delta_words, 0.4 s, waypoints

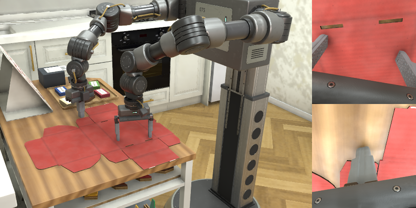R -306 645 1334, 0 100 0, 67 0 75, 0. L -73 643 1153, 0 100 0, -97 0 -23, 110. Base. Camera 657, 1 41 91, 100 -1 0

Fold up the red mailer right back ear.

R right 2 near 8 tipaway 0 L down 13 tipaway 0 open 1 B500500499
